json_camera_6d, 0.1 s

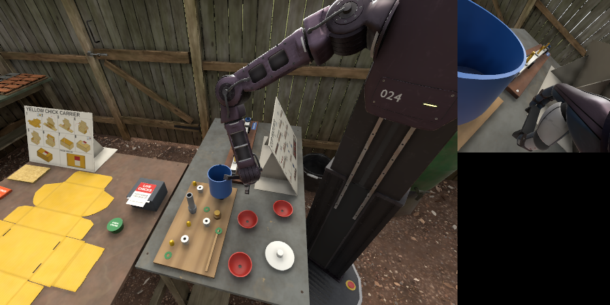R 80 137 872, 3 76 64, 21 -64 74, 47, tips 12 9 105, 20 68 105, 6 68 105, -9 35 48, -18 35 43. Base. Camera 758, -3 -76 -65
{"arm": {"position": [0.080, 0.137, 0.872], "rotation": [-0.977, -0.111, 0.181, 0.209, -0.635, 0.743], "gripper": 0.047, "thumb": [0.012, 0.009, 0.105], "index": [0.020, 0.068, 0.105], "middle": [0.006, 0.068, 0.105], "ring": [-0.009, 0.035, 0.048], "little": [-0.018, 0.035, 0.043]}, "base": [0.000, 0.000, 0.000]}

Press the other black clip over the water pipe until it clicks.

{"arm": {"position": [0.076, 0.099, 0.851], "rotation": [-0.900, -0.232, 0.369, 0.432, -0.590, 0.682], "gripper": 0.032, "thumb": [0.014, 0.032, 0.101], "index": [0.019, 0.055, 0.104], "middle": [0.005, 0.057, 0.103], "ring": [-0.009, 0.035, 0.047], "little": [-0.018, 0.034, 0.044]}, "base": [0.000, 0.000, 0.000]}
